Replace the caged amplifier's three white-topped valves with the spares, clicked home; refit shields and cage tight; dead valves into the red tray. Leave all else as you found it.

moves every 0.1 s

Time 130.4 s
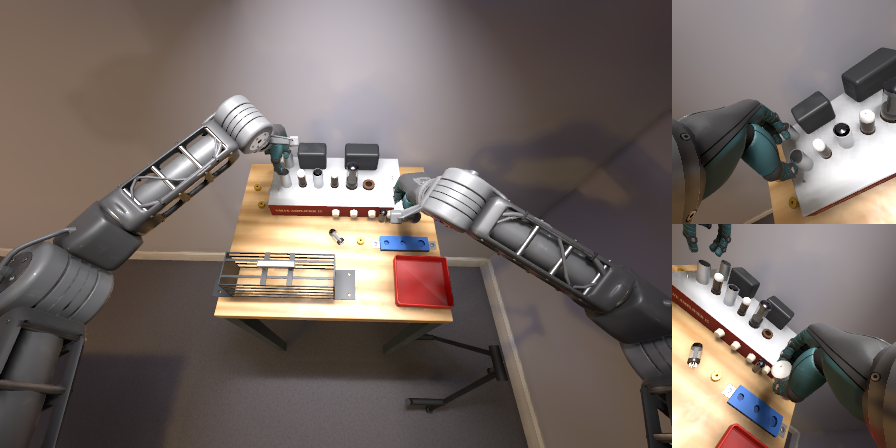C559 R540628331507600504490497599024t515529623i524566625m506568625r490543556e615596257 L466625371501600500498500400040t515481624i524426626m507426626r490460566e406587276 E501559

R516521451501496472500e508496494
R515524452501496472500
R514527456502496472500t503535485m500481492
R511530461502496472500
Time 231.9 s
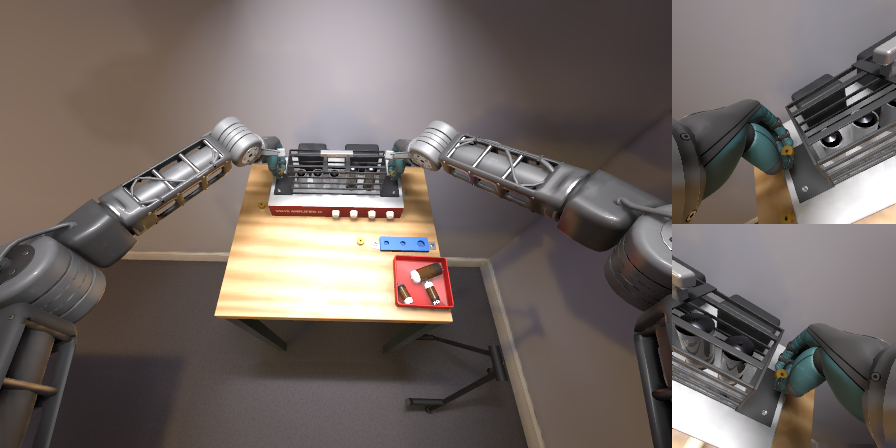C559 R541642375490599499503501600011t515533625i524559626m506560625r490543556e592567277 L462640377510599500497501400012t515469624i524441626m506442625r490457556e406584276 E501559

hold
L500501500i499507498
R500502501 L500503501500499500500m499504499
R500503501500501500500t501510497m501497499 L500504501
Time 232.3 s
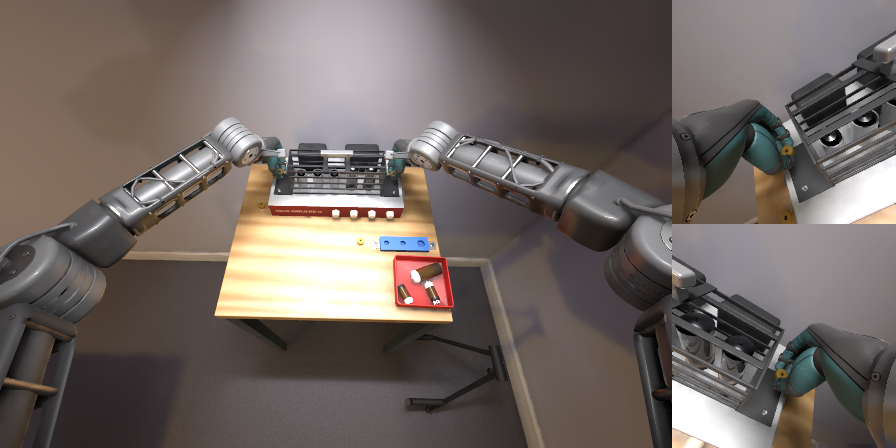C559 R541643375490599499503501600011t515533625i524559626m506560625r490543556e592567277 L461641377510599500497501400011t515468624i525441626m506442625r490457556e406584276 E501559

R500503500 L500504501i498507498
R500503500 L500503500
R501503500 L501502500
R501502500 L501502500
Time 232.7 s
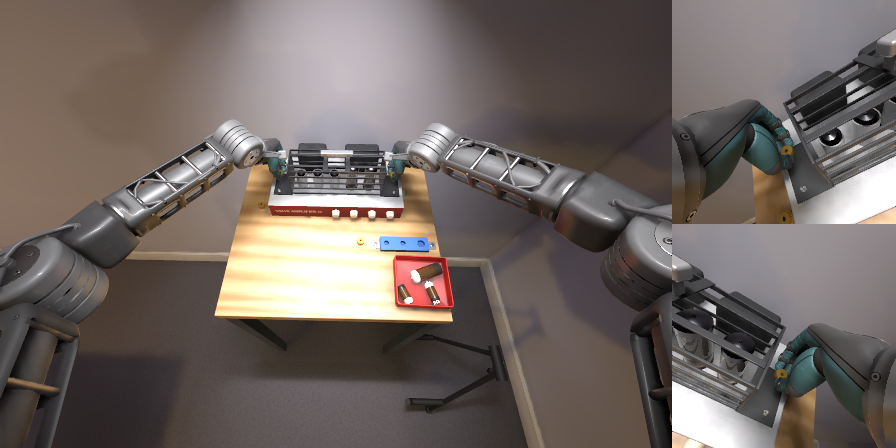C559 R541644375490599499504501600011t514533624i524559626m507560625r490543556e592567277 L462642378510599500498501400011t515468624i524442626m506442625r490457556e406585276 E501559

R500501500 L500502500
R499501500 L499501501
R499501500 L499501500
R499501499 L500501498
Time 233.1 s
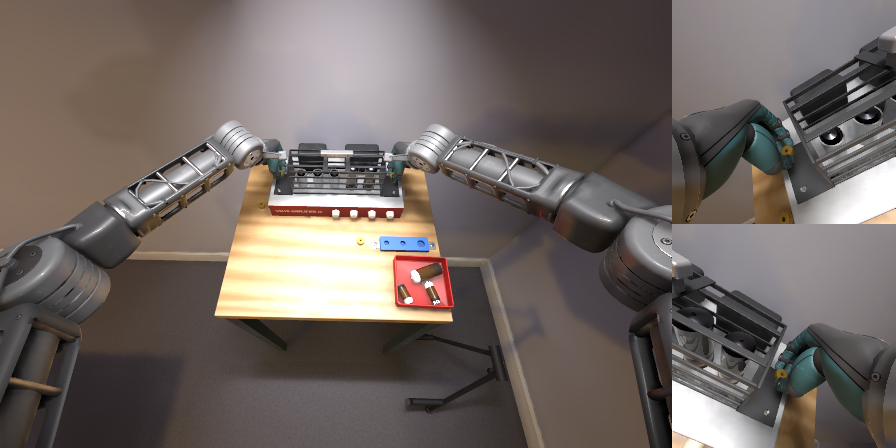C559 R541644375490599499504501600011t514533624i524559626m507560625r490543556e591568277 L461643378510599500498501400011t515468624i524441626m505443625r490457556e407585276 E501559

R500501499 L500502499
R500502500
hold
hold
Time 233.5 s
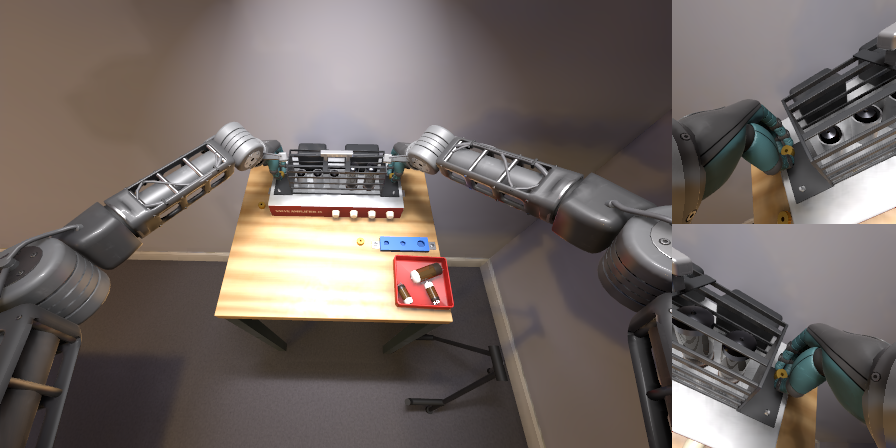C559 R541645375490599500504501600012t514533624i524559626m507560625r490543556e591568277 L461643378510599500498501400011t515468624i524441626m505442625r490457556e406585276 E501559

hold
Rt501505498i499497499m500498499 Lt501495499i499504499m500502499
Rt499500500i500499500m500499500 Lt500501500i500501500m500501500
Rt500498500i500502500m500502500 Lt500502500i500498500m500498500
Rt500496500i500504500m500505500 Lt500504500i500496500m500496500
Rt500496500i500505500m500506500 Lt500504500i500495500m500495500
Rm500504500 L500501500t500502500
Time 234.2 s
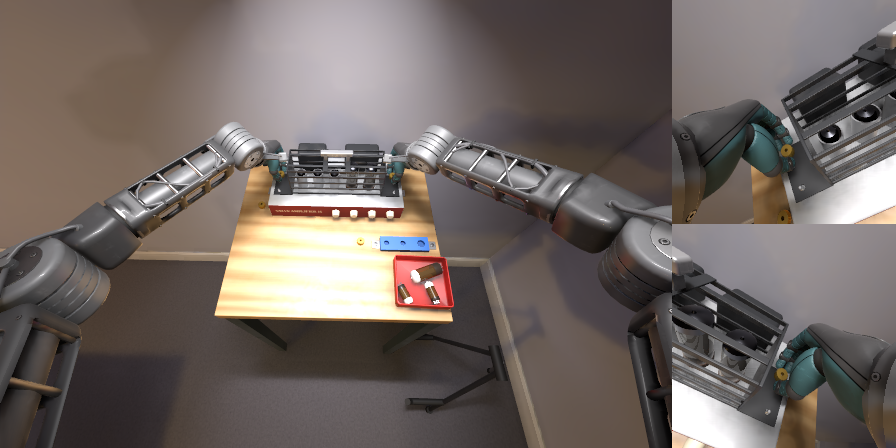C559 R541645375490599499504501600021t514529624i524564626m507565625r490543556e591568277 L461643377510599500498501400020t515472624i524436626m505438625r490457556e406585276 E501559

Ri500503500m500501500r500499502 Lt500499500i500496499m500496500r500501502
Rt501500500r500498506 Lt500499500i499498499r500501505
Rr500498508 Lm501498500r500502508
Rr500498506 Lr500502506
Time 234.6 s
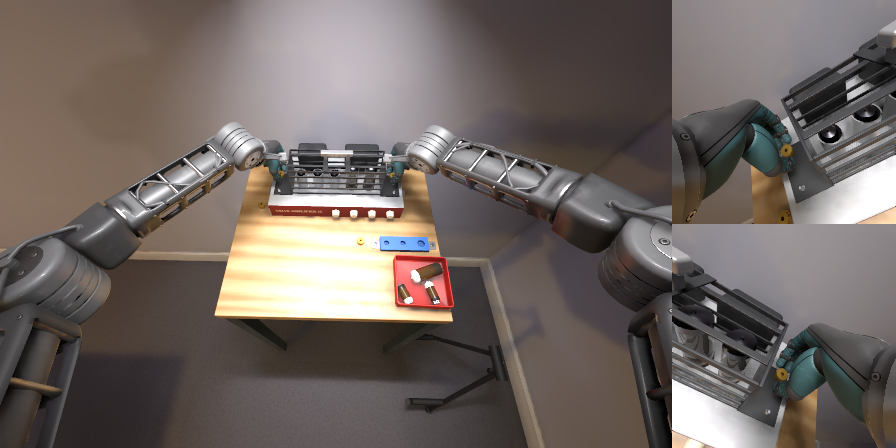C559 R541645375490599499504501600023t515528624i524566626m507565625r490541562e591568277 L461643377510599500498501400022t515472624i524434625m506435625r490459562e406585276 E501559

R500500496i500499500r500499504 L500500496r500501505
R500501489r500500503 L500500488i500501500r500500503
R504502486 L503500486
R509503490e511496495 L509500490
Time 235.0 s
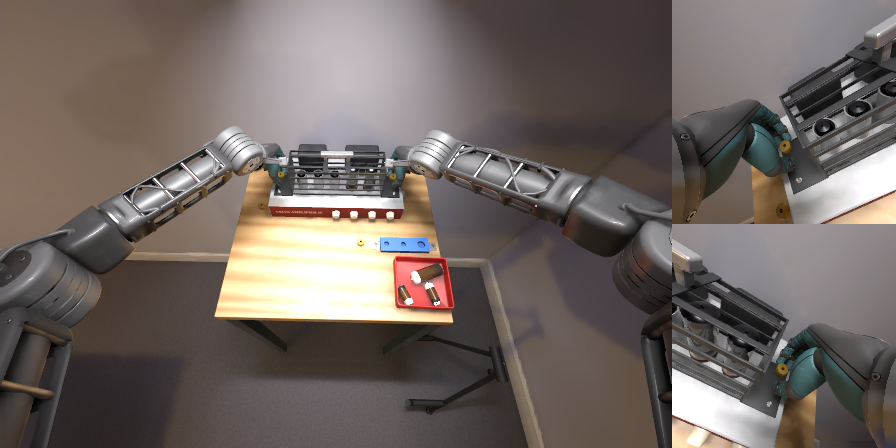C559 R541645372490599500504500600027t515528624i525571627m507569626r490540566e595567275 L462643374510599501498501400026t515472624i524431626m506430627r490460566e404586275 E501559

R513504492i499495498m499496499e509496496 L512501501499500499500i499505499e509497505
R516505492i498492498m499495499 L510502516i499506499m500508498
R513504502i497488497 L504502520m500509497
R503503520i496483497m501500500 L496502510i501500500m500503499
